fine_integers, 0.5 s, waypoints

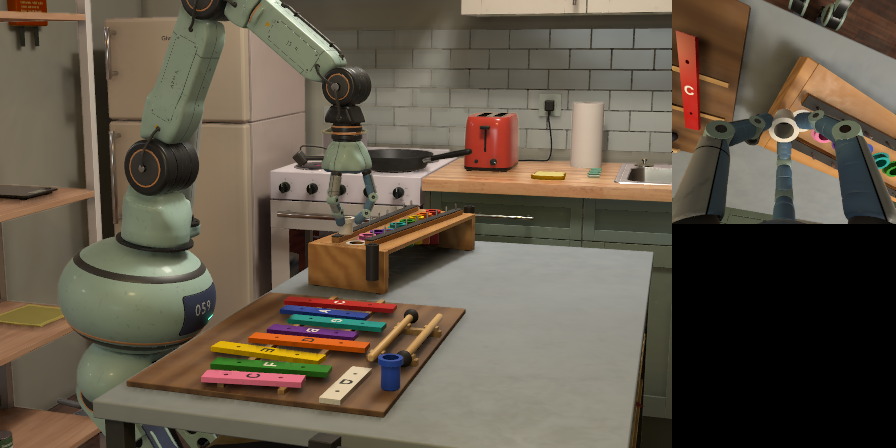R 405 -62 143, 0 -1 -100, 18 98 -1, 28, tips 0 -22 146, 20 11 146, -18 11 146. Base. Camera 1011 -1837 483, -33 93 -19, 94 33 -1
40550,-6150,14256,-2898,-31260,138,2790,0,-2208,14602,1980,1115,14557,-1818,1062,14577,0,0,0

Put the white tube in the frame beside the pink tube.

41813,-2257,14058,-2888,-31265,6,1292,0,-1558,14352,1430,665,14307,-1318,662,14377,-10,0,0
